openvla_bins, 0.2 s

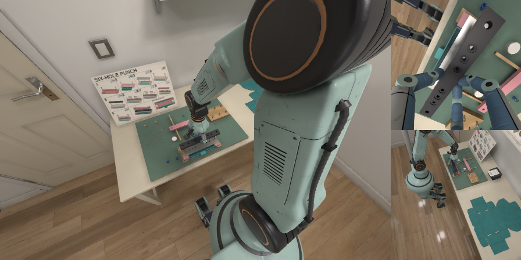R 18 35 665, 4 59 81, -45 -71 54, 19, tips 0 -31 147, 7 8 144, -8 8 143. Base. Head -26 56. Camera 1469, 0 -56 -83

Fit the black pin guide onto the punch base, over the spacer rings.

128 129 130 128 128 128 8 128 128 128 128 128 128 128 128 128 128 128 128 128 128
